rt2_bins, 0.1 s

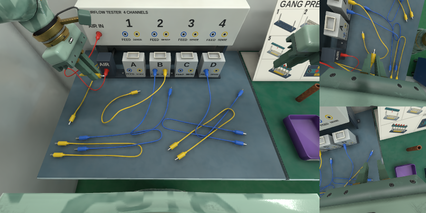R 471 -344 212, 35 0 -94, 0 -100 0, 26. L 465 194 176, -2 -34 -94, -100 4 1, 12. Base. Head 0 59. Camera 154 0 507, 51 0 -86, 0 -100 0

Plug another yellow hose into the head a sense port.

0 128 128 128 128 128 128 194 131 122 130 127 127 142 255 128 128 128 128 128
